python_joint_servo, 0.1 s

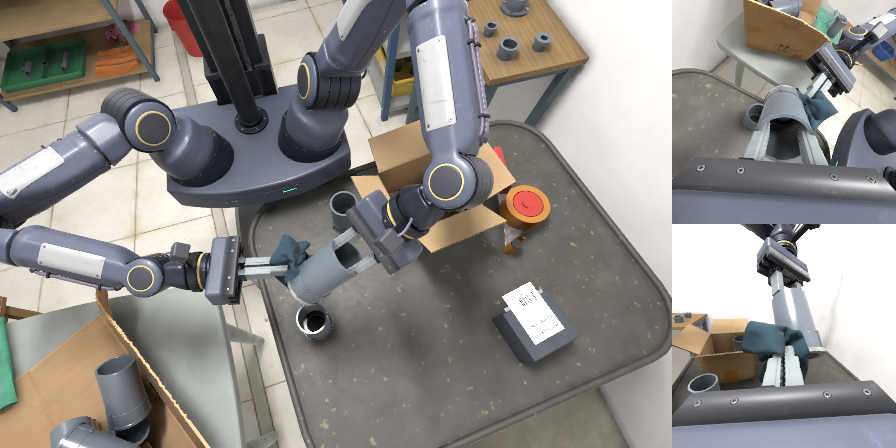R joints 48 67 68 118 27 17 55, 432 35 288, 15 99 -7, 98 -14 15, 3. L joints 6 17 2 97 26 66 106, 457 139 331, 6 -70 -71, -86 -40 32, 37. Torso joints 488. Base. Camera 630 118 867, -40 4 -91, 22 97 -5
right.servo_j([0.837, 1.172, 1.187, 2.056, 0.465, 0.299, 0.961])
right.gripper.move(0.003)
left.servo_j([0.105, 0.300, 0.038, 1.700, 0.456, 1.152, 1.852])
left.gripper.move(0.037)
torso.move(0.488)
base.move(0.000, 0.000, 0.000)

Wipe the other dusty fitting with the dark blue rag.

right.servo_j([0.810, 1.141, 1.151, 2.003, 0.475, 0.369, 1.005])
right.gripper.move(0.000)
left.servo_j([0.212, 0.319, 0.166, 1.687, 0.414, 1.191, 1.345])
left.gripper.move(0.052)
